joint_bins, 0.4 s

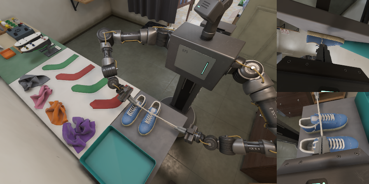R joints 97 51 -117 109 -33 29 -126, 466 -187 130, -14 71 -69, 98 19 0, 1. L joints 62 57 -109 115 2 16 -131, 405 128 59, 11 -94 -31, 99 12 0, 2. Torso joints 720. Base. Camera 767 148 920, -41 -39 -83, -65 76 -4

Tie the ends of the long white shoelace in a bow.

128 128 128 127 128 129 127 1 128 129 128 128 128 129 127 0 128 128 128 128
